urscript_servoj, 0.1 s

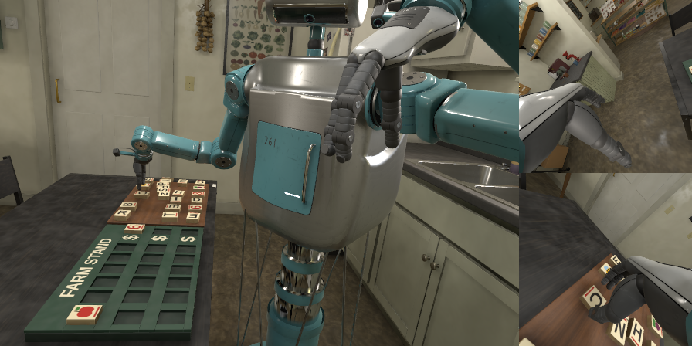R joints -14 30 43 101 -1 -97 81, 189 -662 816, 1 0 -100, -46 -89 0, 50, tips 15 14 125, 21 79 125, 4 79 126. L joints 68 73 -18 131 83 -105 46, 387 339 1183, 0 0 -100, -100 0 0, 96, tips 15 12 123, 21 -106 124, 4 -106 125. Torso joints 320. Base. Camera 709 509 1234, -68 -69 -27, -73 68 9
servoj([-0.2475, 0.5204, 0.7571, 1.7548, -0.0091, -1.6981, 1.4052]) # right
rq_move(123) # right
set_thumb([0.015, 0.014, 0.125]) # right
set_index([0.021, 0.079, 0.125]) # right
set_middle([0.004, 0.079, 0.126]) # right
servoj([1.1798, 1.2787, -0.3086, 2.2796, 1.4454, -1.8373, 0.7970]) # left
rq_move(0) # left
set_thumb([0.015, 0.012, 0.123]) # left
set_index([0.021, -0.106, 0.124]) # left
set_middle([0.004, -0.106, 0.125]) # left
set_torso([0.320])
set_base([0.000, 0.000, 0.0000])

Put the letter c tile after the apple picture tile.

servoj([-0.1662, 0.5157, 0.7498, 1.6544, -0.0772, -1.7649, 1.5139]) # right
rq_move(122) # right
set_thumb([0.016, 0.014, 0.125]) # right
set_index([0.021, 0.079, 0.126]) # right
servoj([1.1810, 1.2790, -0.3078, 2.2795, 1.4470, -1.8385, 0.7969]) # left
set_base([0.000, 0.000, -0.0001])
